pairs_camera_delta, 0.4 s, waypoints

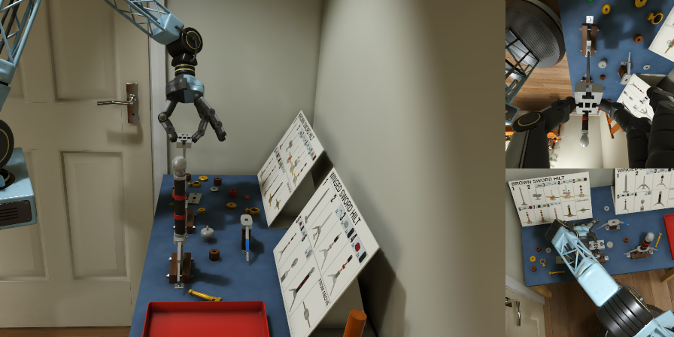R -194 -97 1545, 3 99 -15, 100 -2 9, 37, tips 0 -35 176, 30 104 171, 0 25 178, -30 105 172. Camera 791, 4 -93 -37

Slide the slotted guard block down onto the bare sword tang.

position x=-3 y=+66 z=+26 rotation rx=+0.1 ry=+0.0 rz=-0.1 grip=-16 thumb thumb_x=+0 thumb_y=+4 thumb_z=-1 index index_x=+0 index_y=-1 index_z=+1 middle middle_x=+0 middle_y=-7 middle_z=-2 ring ring_x=+0 ring_y=-1 ring_z=+0
